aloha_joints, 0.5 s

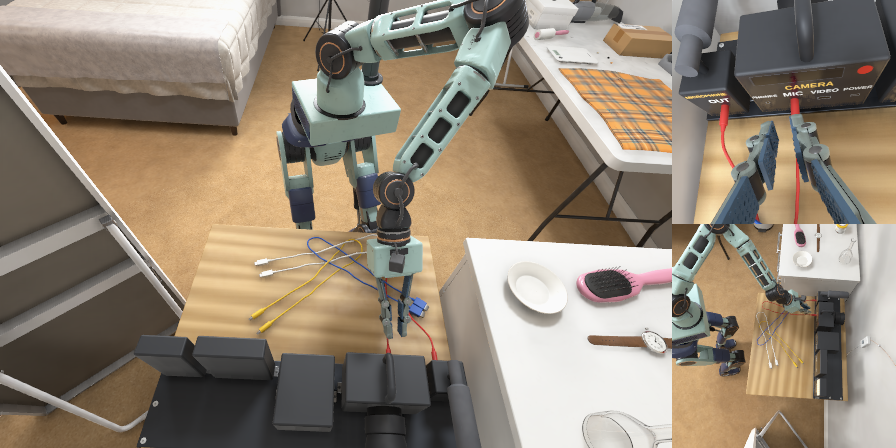R joints -39 61 -57 116 -51 -37 84, 634 -79 94, 63 -11 -77, -17 -99 0, 17. Torso joints 332. Camera 807 -303 735, -57 24 -79, 32 95 6
[-0.673, 1.057, -0.990, 2.029, -0.884, -0.653, 1.471, 0.12, 0.332]

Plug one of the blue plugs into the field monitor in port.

[-0.562, 1.063, -1.027, 2.043, -1.109, -1.167, 0.985, 0.22, 0.332]
